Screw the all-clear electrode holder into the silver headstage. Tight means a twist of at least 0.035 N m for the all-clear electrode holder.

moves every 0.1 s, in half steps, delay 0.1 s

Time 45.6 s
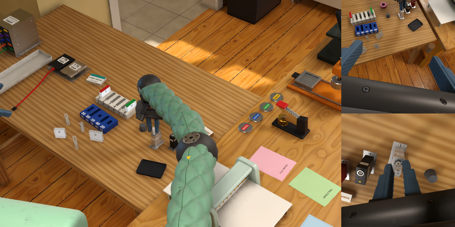C542 R467874636500600499402500519013e507784519 L361782582566564539539516409110e280823470

R501496496500500500497
R501494496
R503494494500500500497
hold
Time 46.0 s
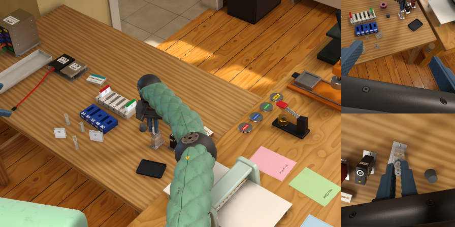C542 R467875636500600499402500519009e507784519 L361782582566564539539516409110e280823470

hold
R503494494503504500500
R503494494501536499500
R503494494500578500500e445516504
R503494494500602500500
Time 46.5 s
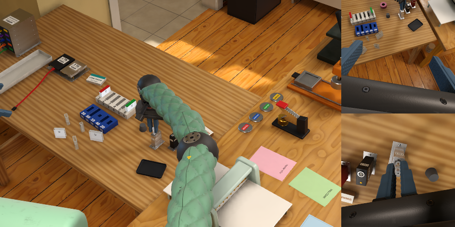C542 R467875636500600500404500529009e507784519 L361782582566564539539516409110e279823470

R503494494501608499500
R503494494501610499500
R503494494500610500500
R503494494500610500500
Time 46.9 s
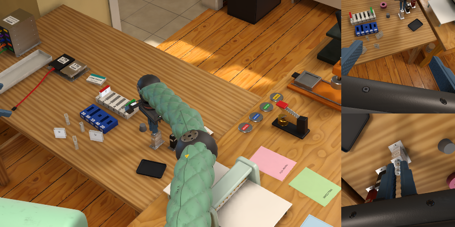C542 R467875636500600500451500587009e507782519 L361782582566564539539515409110e280823470

R503494494499610499500
R503494494499608499500
R503494494501608499500
R503494494501608499500
